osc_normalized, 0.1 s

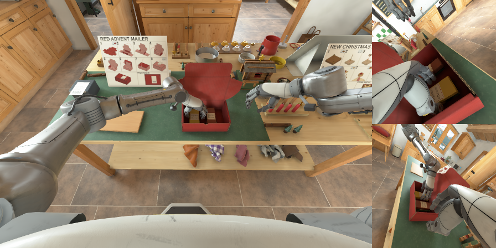R 542 -295 965, 9 15 -99, 50 85 17, 30, tips 15 28 134, 25 74 136, 6 74 136, -12 75 132. L 628 -49 797, 5 0 -100, 0 100 0, 62, tips 13 -14 134, 25 -94 135, 7 -90 135, -12 -89 131. Base. Head 0 54. Camera 129 -2 1428, 58 0 -82, 0 -100 0

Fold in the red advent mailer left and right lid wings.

[0.031, 0.020, 0.038, 0.001, 0.000, -0.060, 0.43, 0.000, 0.000, 0.000, 0.000, 0.000, 0.000, 0.000, 0.000, 0.000, 0.000, 0.000, 0.000, -0.001, 0.002, 0.117, -0.006, 0.005, 0.014, -0.15, 0.000, -0.006, 0.000, 0.000, 0.000, 0.000, 0.000, 0.000, 0.000, 0.000, 0.007, 0.000, 0.000, 0.000, 0.000, 0.000, 0.000]
